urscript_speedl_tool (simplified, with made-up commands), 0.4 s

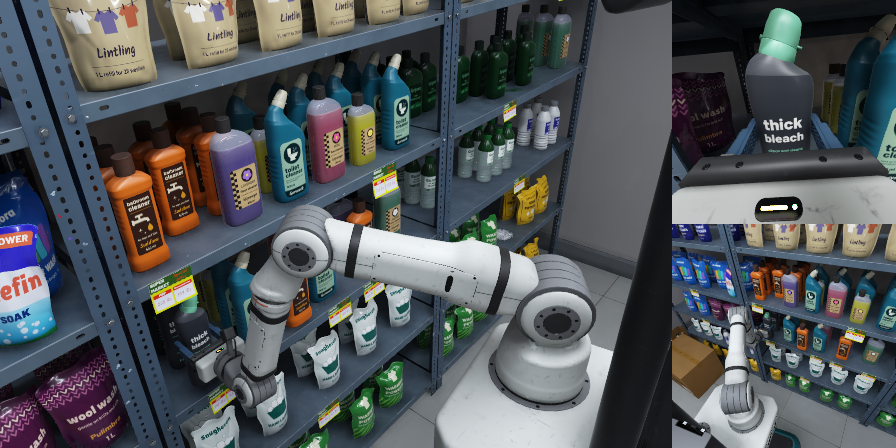R -372 788 915, -72 1 70, 70 0 72, 70. Base. Camera 921, -3 49 87, 100 6 0

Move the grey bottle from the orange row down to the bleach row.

speedl(in_tool([-0.024, 0.000, 0.052, 0.00, 0.00, 0.00]), a=5)
rq_move(115)
set_base([0.000, 0.000, 0.000])
